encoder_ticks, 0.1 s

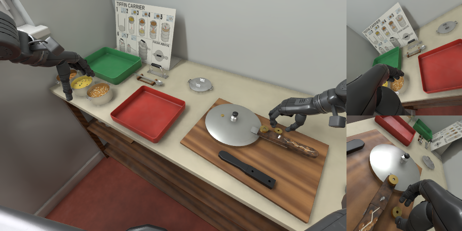R joints 104 58 -101 47 133 -79 -81, 573 -466 854, 0 0 -100, 42 91 0, 29, tips 15 26 124, 24 69 125, 6 70 125, -10 42 56, -22 41 51. L joints 117 52 -72 118 80 -97 64, 467 192 1051, 0 0 -100, -100 0 0, 96, tips 15 12 123, 21 -106 124, 4 -106 125, -13 -107 122, -28 -104 102. Torso joints 185. Base. Camera 118 -206 1368, 64 20 -75, 23 -97 -7
3229,2702,894,2582,3566,1154,1123,29,15,26,124,24,69,125,6,70,125,-10,42,56,-22,41,51,3376,2637,1224,3391,2963,939,2774,96,15,12,123,21,-106,124,4,-106,125,-13,-107,122,-28,-104,102,185,0,0,2048

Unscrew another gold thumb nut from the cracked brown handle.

3302,2756,873,2690,3524,1214,1289,50,15,14,124,24,79,125,6,79,125,-10,40,63,-21,39,57,3376,2636,1224,3391,2963,938,2775,96,15,12,123,21,-106,124,4,-106,125,-13,-107,122,-28,-104,102,185,0,0,2048
